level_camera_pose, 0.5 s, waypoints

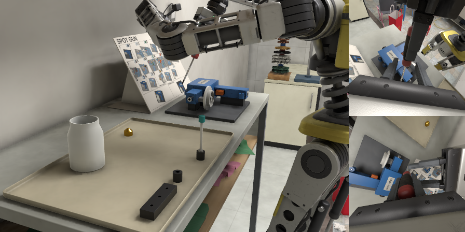R 92 148 1264, -39 91 -16, -86 -42 -28, 29. L 60 166 1255, 73 65 22, 30 -1 -95, 46. Base. Camera 391, 0 31 95, 100 -1 0
R523537566461591484414458472029 L515542564573565522530499405046 B500500500

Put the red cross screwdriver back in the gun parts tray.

R523537566460590484414457472019 L518544565
